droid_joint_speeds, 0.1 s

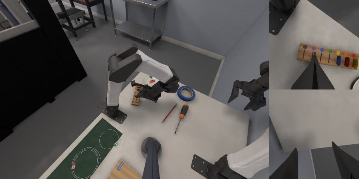R joints 0 24 74 81 89 1, 397 -297 127, 2 1 -100, 1 100 1, 75. L joints 48 14 112 79 100 -20, 213 200 65, -15 44 -89, 94 33 0, 0. Camera -98 37 635, 49 29 -82, 51 -86 0

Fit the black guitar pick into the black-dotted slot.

[0.00, 0.00, 0.00, 0.00, 0.00, 0.00, 0.00, 0.24, -0.09, 0.17, -0.07, -0.10, 0.20, 1.00]
